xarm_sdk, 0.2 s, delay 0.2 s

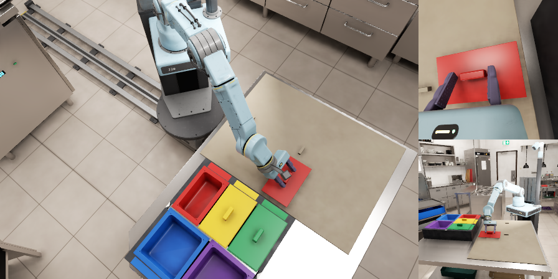R 792 251 38, 54 48 -70, 66 -75 0, 59. Camera 1095 -10 1081, -45 4 -89, 20 98 -6
arm.set_servo_cartesian([792.4, 251.0, 38.0, 180.0, -45.9, 41.4])
arm.set_gripper_position(702)

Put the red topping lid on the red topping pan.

arm.set_servo_cartesian([789.4, 255.0, 35.3, 180.0, -45.9, 41.4])
arm.set_gripper_position(397)
